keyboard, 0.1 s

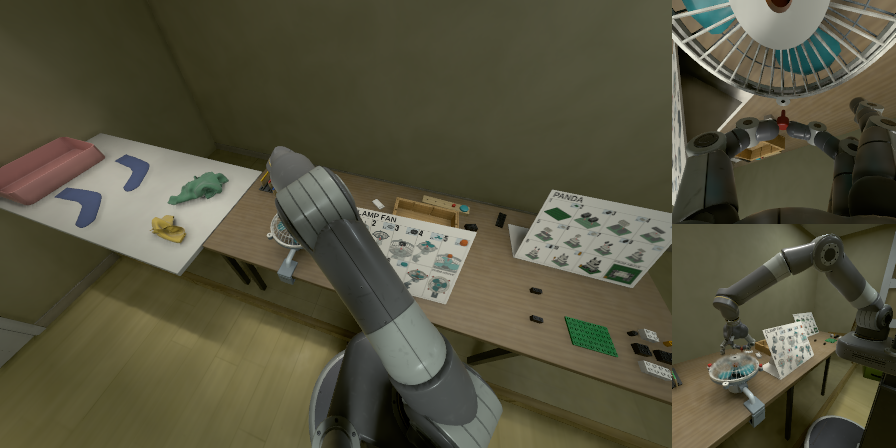R -48 678 603, 39 90 16, -40 1 92, 8, tips 0 -18 157, 30 94 176, 0 13 160, -30 103 174. Base. Camera 851, 0 79 61, 100 0 0

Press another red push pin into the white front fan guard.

> f3 x8
